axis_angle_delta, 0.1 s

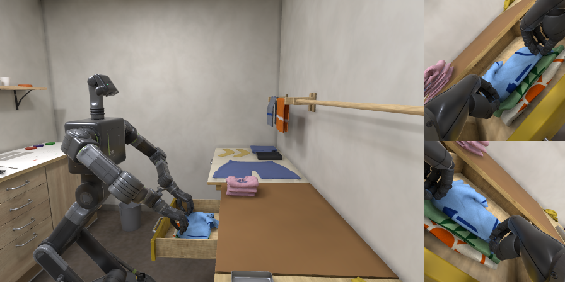R 411 -78 738, 16 1 -99, 98 8 16, 0, tips 17 44 122, 21 58 125, 4 58 125, -13 53 122, -28 55 110. L 411 103 738, 16 -5 -99, -95 28 -17, 0, tips 17 -44 122, 21 -59 125, 4 -57 125, -12 -53 122, -27 -55 109. Base. Camera 656 -1221 1390, -7 98 -18, 100 7 -1

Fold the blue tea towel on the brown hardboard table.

right position: -0.3 0.0 -0.1; rotation: -0.37 0.93 0.00 0.2; thumb: 0.0 1.0 -0.4; index: -0.1 -1.0 -0.3; middle: 0.0 -0.4 -0.2; ring: 0.0 0.0 0.0; little: 0.0 0.1 0.0
left position: -0.3 0.0 -0.2; rotation: 0.50 0.87 0.02 0.5; thumb: 0.1 -1.2 -0.5; index: -0.1 1.1 -0.4; middle: 0.0 0.5 -0.2; ring: 0.0 0.0 0.0; little: 0.0 0.0 0.0
base: 0.0 0.0 0.0
